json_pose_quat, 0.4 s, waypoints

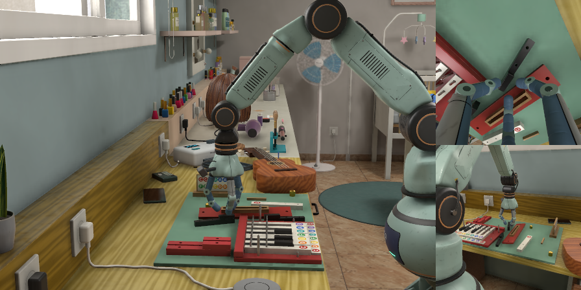R 475 -2 53, 0 0 -100, 35 -94 0, 31, tips 0 -24 147, 20 12 146, -20 12 146. Base. Camera 371 1483 521, 8 -98 -20, -100 -8 -1
{"arm": {"position": [0.475, -0.002, 0.053], "rotation": [0.001, -0.984, -0.177, -0.001], "gripper": 0.031, "thumb": [0.000, -0.024, 0.147], "index": [0.020, 0.012, 0.146], "middle": [-0.020, 0.012, 0.146]}, "base": [0.000, 0.000, 0.000]}

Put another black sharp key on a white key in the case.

{"arm": {"position": [0.475, -0.002, 0.037], "thumb": [0.000, -0.023, 0.147], "middle": [-0.020, 0.011, 0.147]}}
